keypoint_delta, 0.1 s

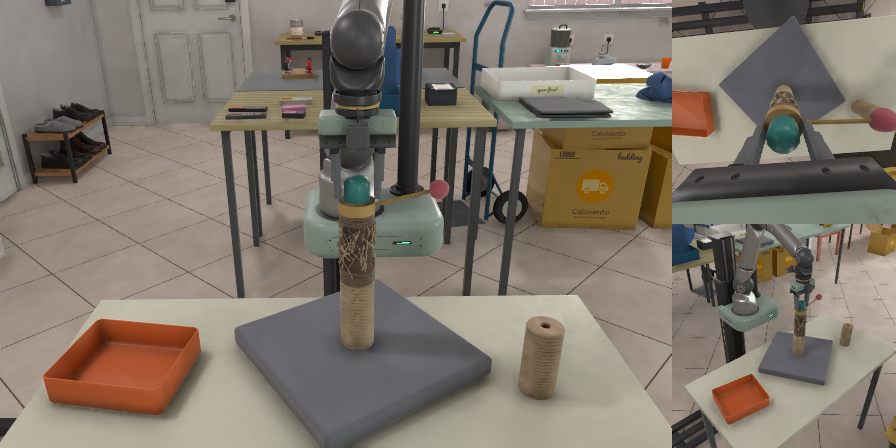R 28 322 846, 0 100 0, 100 0 -1, 51. Base. Camera 641, -1 41 91, 100 2 0

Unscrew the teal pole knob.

R499500500539500500459500501
